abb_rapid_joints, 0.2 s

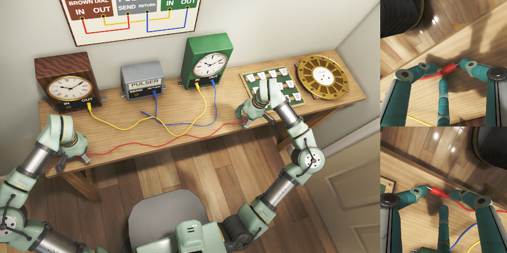R joints 142 55 -124 83 -109 129 68, 457 -419 32, 0 4 -100, 4 100 4, 38, tips 0 -39 147, 18 11 147, -18 10 147. L joints 130 43 -108 90 -102 121 92, 480 259 22, 0 -4 -100, 4 100 -4, 38, tips 0 40 147, 18 -11 146, -18 -10 146. Torso joints 57. Base. Camera 87 99 995, 37 -26 -89, -30 -94 14
T_ROB_R: MoveAbsJ [141.7,55.2,-123.9,82.5,-108.8,129.4,68.2], vmax, fine, tool0;
T_ROB_R: g_MoveTo 37.8;
T_ROB_R: Set_thumb [0.0,-39.3,146.6];
T_ROB_R: Set_index [18.1,10.5,146.9];
T_ROB_R: Set_middle [-17.5,10.4,146.7];
T_ROB_L: MoveAbsJ [129.8,42.8,-108.0,90.3,-101.6,121.4,91.7], vmax, fine, tool0;
T_ROB_L: g_MoveTo 38.2;
T_ROB_L: Set_thumb [0.0,39.9,146.9];
T_ROB_L: Set_index [17.8,-10.7,146.1];
T_ROB_L: Set_middle [-17.8,-10.4,146.1];
Set_torso [56.7];
Set_base [0.0,0.0,0.0];

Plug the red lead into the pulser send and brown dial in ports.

T_ROB_R: MoveAbsJ [141.8,55.2,-124.0,82.5,-108.8,129.5,68.1], vmax, fine, tool0;
T_ROB_R: g_MoveTo 38.2;
T_ROB_R: Set_thumb [0.0,-39.5,146.6];
T_ROB_R: Set_index [18.3,10.5,147.0];
T_ROB_R: Set_middle [-17.9,10.5,146.8];
T_ROB_L: MoveAbsJ [129.0,43.2,-107.7,91.1,-101.7,120.6,92.7], vmax, fine, tool0;
T_ROB_L: g_MoveTo 38.0;
T_ROB_L: Set_thumb [0.0,39.7,146.9];
T_ROB_L: Set_index [17.8,-10.5,146.1];
T_ROB_L: Set_middle [-16.8,-10.1,146.0];
Set_base [0.2,0.0,0.0];
